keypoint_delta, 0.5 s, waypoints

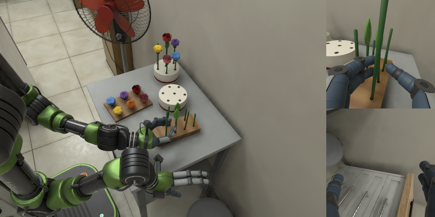R 100 715 272, 87 49 7, 49 -87 4, 126, tips 0 -75 146, 12 74 147, -12 74 147. L 43 726 512, 77 18 61, 62 -2 -78, 15, tips 0 17 145, 12 -16 147, -12 -16 147. Base. Camera 1606, 2 77 64, 100 -2 0

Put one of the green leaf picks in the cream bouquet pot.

R500500500501501500501500500i500500500m500500500 L518503519500498500500502499t500500500i500500500m500500500 B500500500
